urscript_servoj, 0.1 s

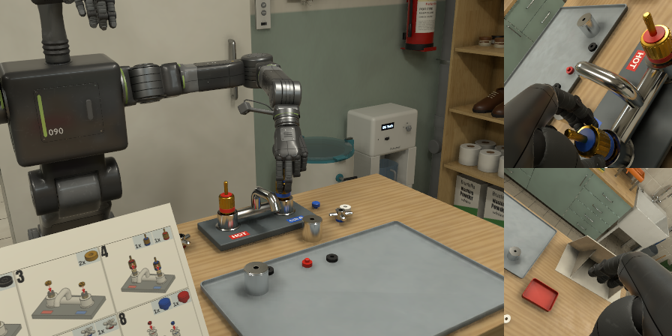R joints 139 4 -75 64 -90 107 -118, 435 39 1341, 0 0 -100, 100 0 0, 96, tips 15 -12 123, 21 106 124, 4 106 125, -13 107 122, -28 104 102. L joints 110 83 -108 103 97 -52 -9, 463 409 939, -1 0 -100, -90 44 1, 27, tips 15 -27 124, 24 -69 125, 7 -69 125, -9 -40 60, -21 -39 54. Torso joints 260. Camera 1453 -177 1402, -84 43 -34, 46 88 -4
servoj([2.4185, 0.0634, -1.3131, 1.1233, -1.5668, 1.8671, -2.0656]) # right
rq_move(0) # right
set_thumb([0.015, -0.012, 0.123]) # right
set_index([0.021, 0.106, 0.124]) # right
set_middle([0.004, 0.106, 0.125]) # right
set_ring([-0.013, 0.107, 0.122]) # right
set_little([-0.028, 0.104, 0.102]) # right
servoj([1.9180, 1.4569, -1.8813, 1.7967, 1.6882, -0.9027, -0.1581]) # left
rq_move(184) # left
set_thumb([0.015, -0.027, 0.124]) # left
set_index([0.024, -0.069, 0.125]) # left
set_middle([0.007, -0.069, 0.125]) # left
set_ring([-0.009, -0.040, 0.060]) # left
set_little([-0.021, -0.039, 0.054]) # left
set_torso([0.260])

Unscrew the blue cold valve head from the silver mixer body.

servoj([1.9159, 1.4690, -1.8730, 1.9354, 1.3178, -0.9470, 0.4615]) # left
rq_move(223) # left
set_thumb([0.019, -0.053, 0.114]) # left
set_index([0.022, -0.054, 0.121]) # left
set_middle([0.005, -0.057, 0.120]) # left
set_ring([-0.010, -0.040, 0.057]) # left
set_little([-0.021, -0.040, 0.052]) # left
